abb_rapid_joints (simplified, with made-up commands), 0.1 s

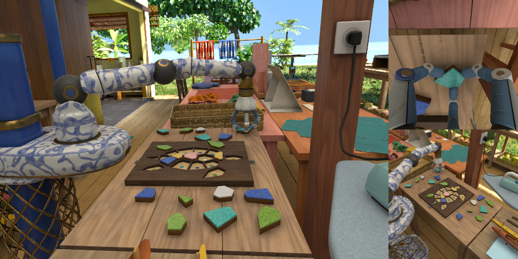R joints -30 79 -53 28 52 84 39, 680 217 8, 0 0 -100, 86 -51 0, 37, tips 0 -27 133, 22 13 132, -23 13 132. Torso joints 506. Base. Camera 579 -893 348, -10 95 -28, 99 9 -4
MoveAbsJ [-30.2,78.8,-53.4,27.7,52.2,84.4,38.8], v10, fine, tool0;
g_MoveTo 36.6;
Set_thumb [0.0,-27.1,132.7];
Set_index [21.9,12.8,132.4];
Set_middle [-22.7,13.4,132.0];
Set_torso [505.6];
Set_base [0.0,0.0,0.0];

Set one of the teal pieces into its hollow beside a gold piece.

MoveAbsJ [-30.1,78.7,-53.5,27.5,52.2,84.7,38.9], v10, fine, tool0;
g_MoveTo 21.9;
Set_thumb [0.0,-23.2,130.7];
Set_index [16.3,8.9,129.6];
Set_middle [-17.3,10.3,129.4];
Set_base [0.0,-0.1,0.0];
